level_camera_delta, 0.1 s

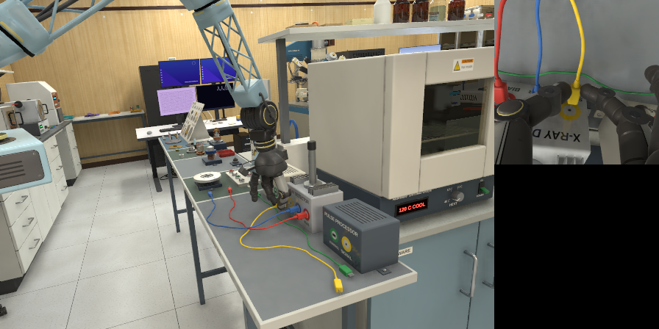R 61 393 958, 13 99 7, -47 0 88, 9, tips 0 -19 175, 30 93 176, 0 14 177, -30 94 177. Camera 1308, -2 27 96, 100 8 0

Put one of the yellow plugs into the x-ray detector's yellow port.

R504500500500501500491t500513495i500500500m500479491r500500500
